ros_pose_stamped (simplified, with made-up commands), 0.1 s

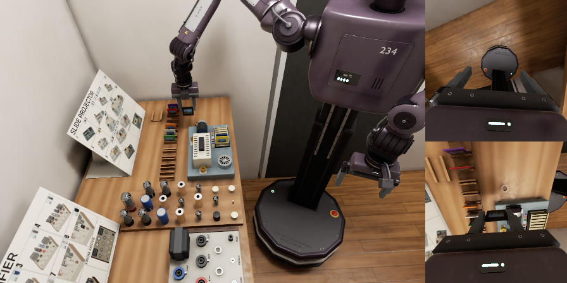R 124 -608 142, 0 -1 -100, -47 88 -1, 49. L 305 97 197, 0 0 -100, 8 -100 0, 110. Base. Camera 866 -84 864, -60 -33 -73, -44 90 -4
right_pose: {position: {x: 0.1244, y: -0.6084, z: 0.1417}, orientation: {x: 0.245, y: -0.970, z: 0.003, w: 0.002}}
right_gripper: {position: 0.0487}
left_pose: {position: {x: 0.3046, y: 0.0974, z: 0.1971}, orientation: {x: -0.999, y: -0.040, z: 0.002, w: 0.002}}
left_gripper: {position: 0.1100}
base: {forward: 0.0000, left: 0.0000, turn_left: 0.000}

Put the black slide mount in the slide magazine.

right_pose: {position: {x: 0.1327, y: -0.5598, z: 0.1438}, orientation: {x: 0.244, y: -0.970, z: 0.001, w: 0.001}}
right_gripper: {position: 0.0377}
left_pose: {position: {x: 0.3048, y: 0.0972, z: 0.1970}, orientation: {x: -0.999, y: -0.040, z: 0.001, w: 0.001}}
base: {forward: 0.0002, left: 0.0000, turn_left: 0.000}
